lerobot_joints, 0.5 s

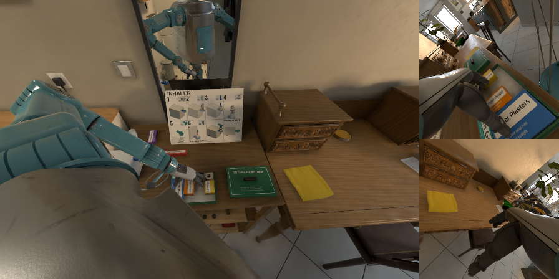R joints 27 59 -3 122 54 -91 28, 451 -370 289, 0 0 -100, 100 0 0, 96, tips 15 -12 123, 21 106 124, 4 106 125. L joints -2 87 -53 126 16 -13 33, 246 303 40, 1 0 -100, -68 73 0, 96, tips 15 13 123, 22 -106 124, 4 -106 125. Torso joints 377. Base. Head 42 48. Camera 105 53 632, 50 45 -74, 67 -74 0
{"right_j1.pos": 26.5, "right_j2.pos": 58.7, "right_j3.pos": -3.1, "right_j4.pos": 122.0, "right_j5.pos": 54.2, "right_j6.pos": -90.6, "right_j7.pos": 28.4, "right_grip.pos": 100, "right_thumb_x.pos": 15.0, "right_thumb_y.pos": -11.9, "right_thumb_z.pos": 123.1, "right_index_x.pos": 21.2, "right_index_y.pos": 105.6, "right_index_z.pos": 124.3, "right_middle_x.pos": 4.0, "right_middle_y.pos": 106.2, "right_middle_z.pos": 125.3, "left_j1.pos": -2.5, "left_j2.pos": 86.9, "left_j3.pos": -52.6, "left_j4.pos": 125.9, "left_j5.pos": 16.0, "left_j6.pos": -12.7, "left_j7.pos": 33.5, "left_grip.pos": 100, "left_thumb_x.pos": 15.4, "left_thumb_y.pos": 13.5, "left_thumb_z.pos": 122.6, "left_index_x.pos": 21.7, "left_index_y.pos": -105.7, "left_index_z.pos": 124.0, "left_middle_x.pos": 4.0, "left_middle_y.pos": -106.2, "left_middle_z.pos": 124.9, "t1.pos": 377.2, "forward.pos": 0.0, "left.pos": 0.0, "turn_left.pos": 0.0, "pan.pos": 42.0, "tilt.pos": 47.5}

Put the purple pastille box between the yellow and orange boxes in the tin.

{"right_j1.pos": 26.5, "right_j2.pos": 58.7, "right_j3.pos": -3.1, "right_j4.pos": 122.0, "right_j5.pos": 54.2, "right_j6.pos": -90.6, "right_j7.pos": 28.4, "right_grip.pos": 100, "right_thumb_x.pos": 15.0, "right_thumb_y.pos": -11.9, "right_thumb_z.pos": 123.1, "right_index_x.pos": 21.2, "right_index_y.pos": 105.6, "right_index_z.pos": 124.3, "right_middle_x.pos": 4.0, "right_middle_y.pos": 106.1, "right_middle_z.pos": 125.3, "left_j1.pos": 4.7, "left_j2.pos": 98.5, "left_j3.pos": -57.4, "left_j4.pos": 130.2, "left_j5.pos": 7.7, "left_j6.pos": -8.6, "left_j7.pos": 51.4, "left_grip.pos": 100, "left_thumb_x.pos": 15.4, "left_thumb_y.pos": 12.1, "left_thumb_z.pos": 123.0, "left_index_x.pos": 21.6, "left_index_y.pos": -105.9, "left_index_z.pos": 124.0, "left_middle_x.pos": 4.0, "left_middle_y.pos": -106.5, "left_middle_z.pos": 124.8, "t1.pos": 377.2, "forward.pos": 0.0, "left.pos": 0.0, "turn_left.pos": 0.0, "pan.pos": 41.9, "tilt.pos": 47.5}
